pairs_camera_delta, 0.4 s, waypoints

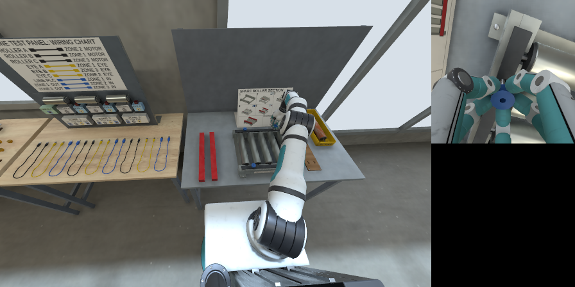R 443 -130 1057, 0 60 80, -53 68 -51, 21, tips 0 -19 145, 17 -6 145, 11 15 145, -11 15 146, -18 -6 145. Base. Camera 886, 0 -60 -80

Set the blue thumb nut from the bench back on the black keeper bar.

position x=+0 y=+6 z=+8 grip=-15 thumb thumb_x=+0 thumb_y=+11 thumb_z=-6 index index_x=-14 index_y=+3 index_z=-8 middle middle_x=-10 middle_y=-11 middle_z=-8 ring ring_x=+9 ring_y=-14 ring_z=-9 little little_x=+14 little_y=+6 little_z=-8 | base forward=+0 left=+0 turn_left=+0.0
